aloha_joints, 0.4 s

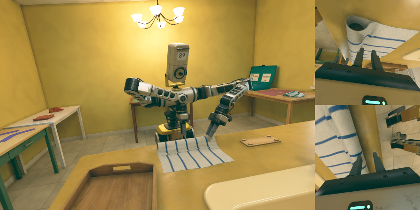R joints 122 28 -113 130 -80 70 15, 320 -80 69, 14 -2 -99, -98 16 -14, 32. L joints 106 40 -108 109 115 -46 142, 424 30 79, 5 -58 -81, 99 -8 11, 22. Torso joints 402. Base. Camera 1116 -434 453, -94 25 -22, 27 96 -9
[1.848, 0.707, -1.889, 1.907, 1.999, -0.803, 2.472, 0.20, 2.123, 0.491, -1.969, 2.269, -1.403, 1.214, 0.261, 0.29, 0.402, 0.000, 0.000, 0.000]

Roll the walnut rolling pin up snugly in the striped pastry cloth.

[1.849, 0.709, -1.896, 1.921, 1.984, -0.791, 2.492, 0.20, 2.076, 0.463, -2.007, 2.280, -1.476, 1.183, 0.311, 0.29, 0.402, 0.000, 0.000, 0.000]
